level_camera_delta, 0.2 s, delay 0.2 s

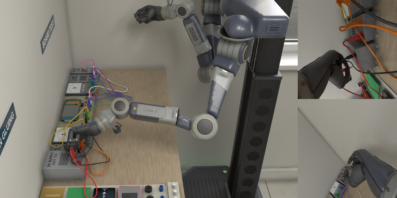R -58 668 1662, -88 42 -22, -24 0 97, 10, tips 18 29 107, 18 65 108, 7 43 74, -10 40 66, -21 39 59. L -252 908 1008, -25 46 -85, 95 -5 -30, 0, tips 17 -35 107, 18 -55 109, 6 -45 62, -10 -44 56, -22 -42 51. Base. Camera 999, 0 55 84, 100 -1 0

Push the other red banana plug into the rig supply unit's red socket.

R500500500t500500500i500500500m500500500l500500499 L508494505500500500501t501491496i502508495m500500500r500500500l500500500 B500500500
